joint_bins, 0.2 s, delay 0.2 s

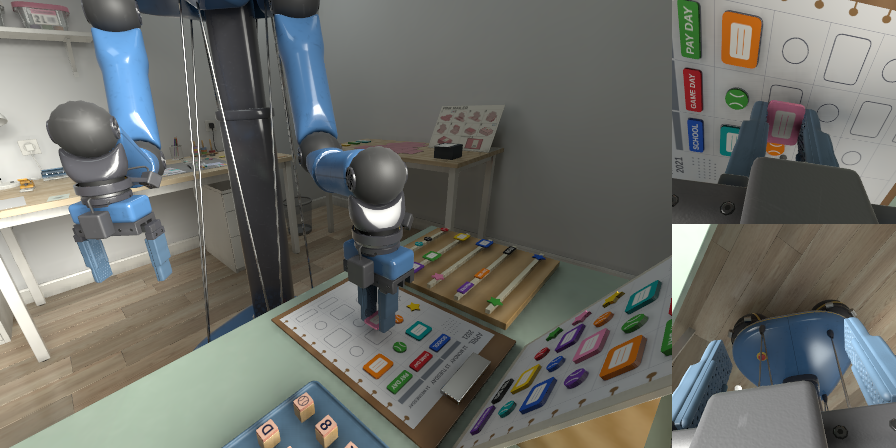R joints -24 19 94 0 -114 24, 500 -27 117, 0 0 -100, 0 -100 0, 94. L joints 19 19 81 0 -100 -64, 528 369 42, 0 0 -100, -71 -71 0, 27. Torso joints 653. Base. Camera 936 339 362, -93 -6 -37, -5 100 -5

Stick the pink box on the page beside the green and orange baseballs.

128 128 128 128 128 128 255 128 128 119 128 137 128 0 128 128 128 128
